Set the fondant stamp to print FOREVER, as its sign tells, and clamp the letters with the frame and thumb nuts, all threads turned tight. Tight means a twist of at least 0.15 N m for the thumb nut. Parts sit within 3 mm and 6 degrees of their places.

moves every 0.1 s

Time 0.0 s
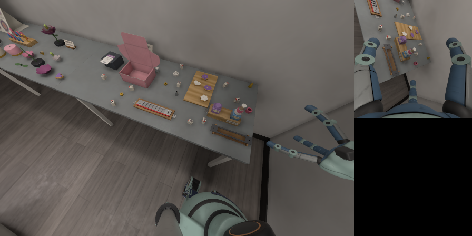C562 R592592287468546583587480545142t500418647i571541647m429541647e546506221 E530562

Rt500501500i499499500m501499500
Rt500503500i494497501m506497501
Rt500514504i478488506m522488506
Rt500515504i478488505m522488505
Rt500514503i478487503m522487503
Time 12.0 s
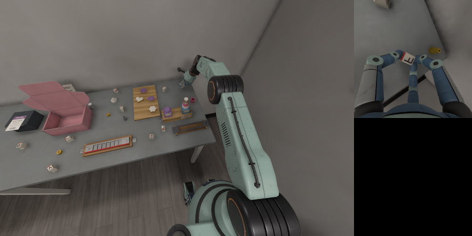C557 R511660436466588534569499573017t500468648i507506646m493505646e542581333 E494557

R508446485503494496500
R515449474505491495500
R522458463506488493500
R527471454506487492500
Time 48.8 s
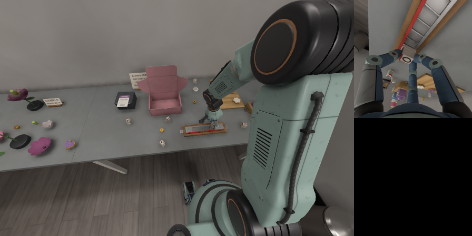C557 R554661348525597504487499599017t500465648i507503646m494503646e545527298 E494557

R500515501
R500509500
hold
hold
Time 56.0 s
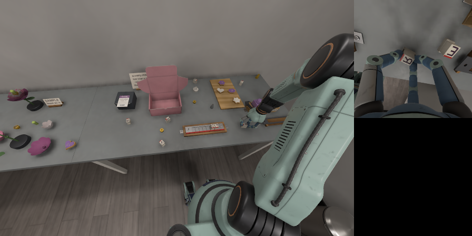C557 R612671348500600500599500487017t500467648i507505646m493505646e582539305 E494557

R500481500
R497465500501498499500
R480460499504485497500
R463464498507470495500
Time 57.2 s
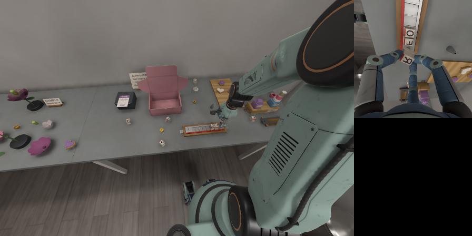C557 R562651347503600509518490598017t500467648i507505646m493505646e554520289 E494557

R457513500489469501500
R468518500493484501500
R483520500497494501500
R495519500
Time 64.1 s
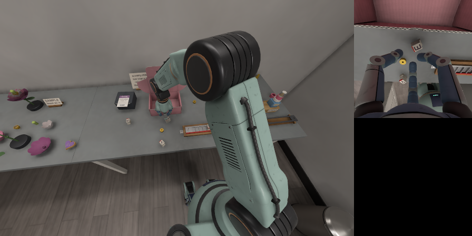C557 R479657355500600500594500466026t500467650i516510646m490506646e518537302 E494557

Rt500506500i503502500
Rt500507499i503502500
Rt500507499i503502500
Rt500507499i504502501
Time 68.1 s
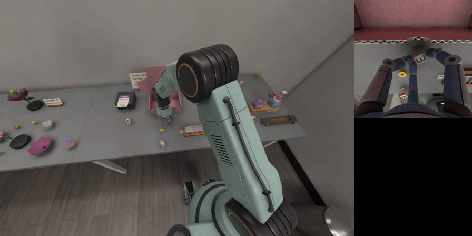C557 R479671356500600500592500460020t500493646i533519648m493505646e514545307 E494557

Ri496497500
Ri496497500
Ri496497500
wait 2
R500483500t500503499
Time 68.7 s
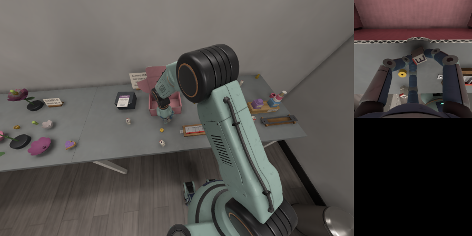C557 R479671356500600500592500460018t500492646i531518648m493504646e514545307 E494557

R503466499501499501500t500504499
R516460495504493502500
R532463490507485503500t500504498
R545474486510478503500t500504498
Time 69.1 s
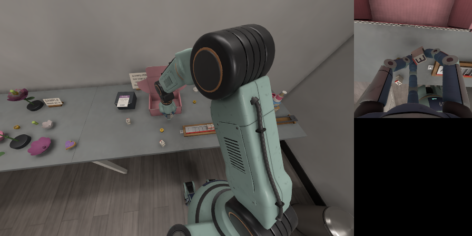C557 R486655354497600506595505471018t500493646i531518648m493505646e523532298 E494557

R554484484512473502500
R556493484509471498500
R556497484505471495500
R556500485499472492500
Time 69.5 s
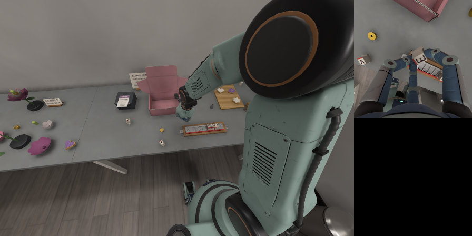C557 R510651347492598518599505513018t500494646i531518648m493505646e537520287 E494557

R557501485494471491500
R555504486489472492500
R554507486487474493500
R542513490490483496500
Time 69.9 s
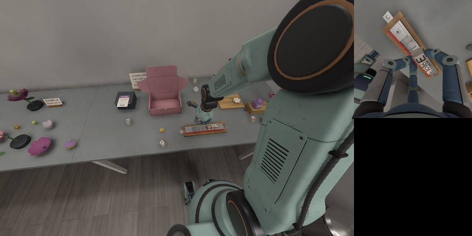C557 R535652340499600503585499553018t500494646i531518648m493505646e545519288 E494557

R528517494494492498500
R514519496
R504518499499499499500
R500517500
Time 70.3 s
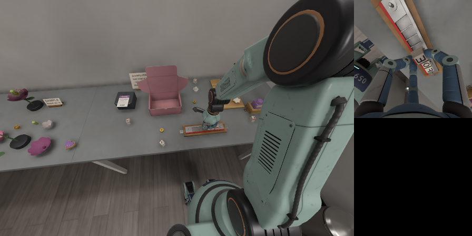C557 R543660339500600498581501559018t500494646i531518648m493505646e547523294 E494557

R499515500
R500509500
R500503500
hold
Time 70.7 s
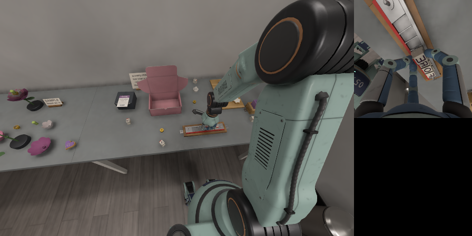C557 R543664339501600498581501559018t500494646i531518648m493505646e546526297 E494557

hold
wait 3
R501501499502500500500
R501502498504501500500
R501503499503501500500
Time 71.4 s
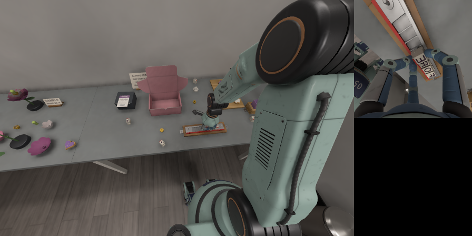C557 R543665338501600501581499558018t500494646i531518648m493505646e547525297 E494557

R500505500
R500506500
R500506500
hold
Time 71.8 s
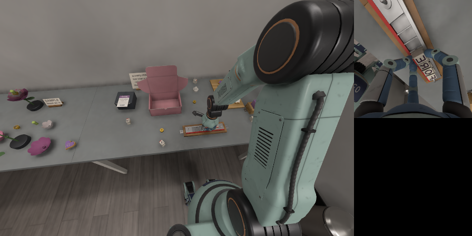C557 R543667338501600502581498558018t500494646i531518648m493505646e546526298 E494557

hold
hold
Rt500497499i505503500m497501500
hold
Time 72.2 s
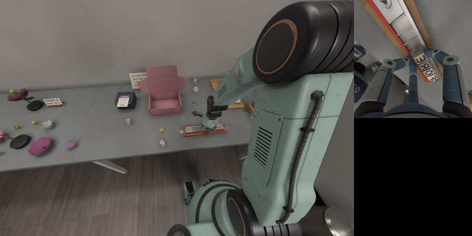C557 R543667338501600502581498558021t500492646i533519648m492505646e546527299 E494557

Rt500497499i505503500
Rt500497501i504502500
Rt500499501i501501500
Rt500499501i500500499
Ri500500499
Ri501500499
Rt500499500
hold
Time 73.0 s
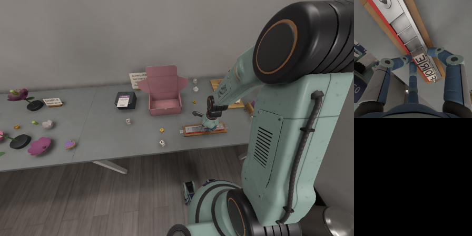C557 R543667338501600502581498558028t500489646i537521647m490506646e546527299 E494557

hold
hold
R499482500500499500500
R496465499500496500500
R484465495500480500500
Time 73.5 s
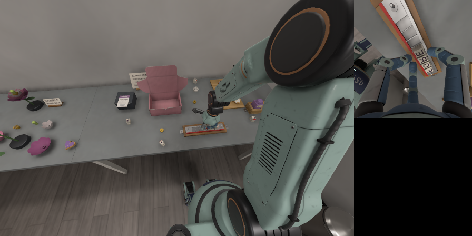C557 R541658338501600502577498563028t500488646i537521647m490506646e546522292 E494557

R472475492499463499500
R469484493499454499500
R471492493499452500500
R472496493499451500500
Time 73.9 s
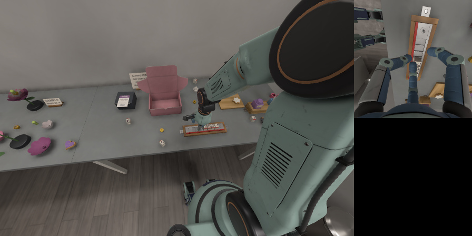C557 R528651334501600502519498598028t500488646i537521647m490506646e543518285 E494557

R472497493499451500500
R472497493499451500500
R472498493499451500500
R472499493499451500500
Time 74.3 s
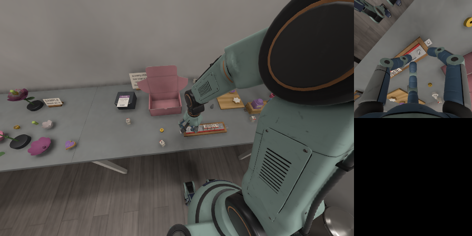C557 R516650331501600501446499584028t500488646i537521647m490506646e538518283 E494557

R472500493499451500500
R473501493499452500500
R473501493499452500500
R472500493499451500500
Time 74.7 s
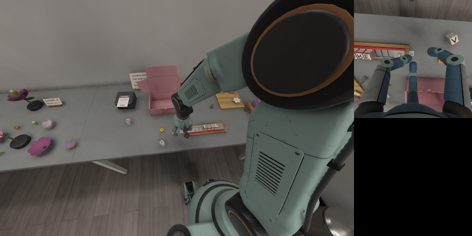C557 R503650327501600501403500525028t500488646i537521647m490506646e534519283 E494557

R472500493499452500500
R472501493499452500500
R473501493499451500500
R472501492499450500500
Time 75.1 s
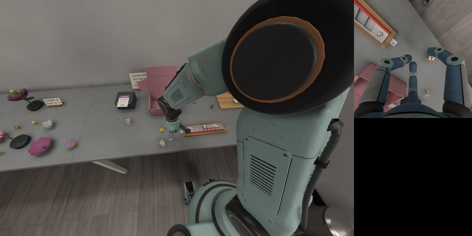C557 R491651324501600500412501452028t500488646i537521647m490506646e528520283 E494557

R472502493500452501500
R471504492499452501500
R470506492499454500500
R471511493500466500500
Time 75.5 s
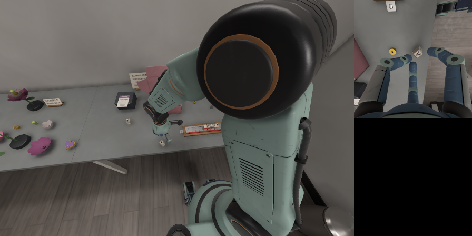C557 R478653320501600500464500407028t500488646i537521647m490506646e521523284 E494557

R474516494500480501500
R485511496500492501500
hold
hold
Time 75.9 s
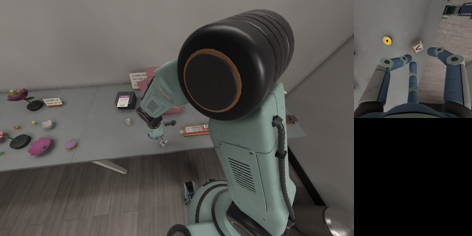C557 R472657319500600500475500403028t500488646i537521647m490506646e515526285 E494557

R501500500500500500500
hold
hold
hold
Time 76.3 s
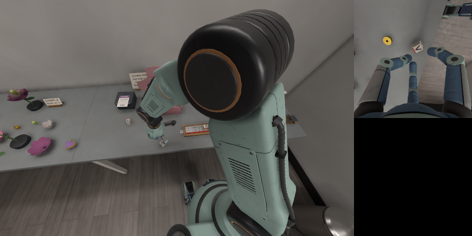C557 R472657319500600500475500403028t500488646i537521647m490506646e516526285 E494557

R499512501
R498523501
R498526501499499500500
R499521500
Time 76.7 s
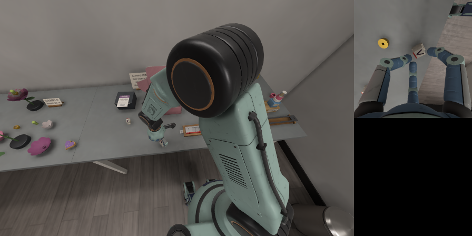C557 R472666319500600499476499403028t500488646i537521647m490506646e512530289 E494557

R500517499
R501514498
R501508499
hold
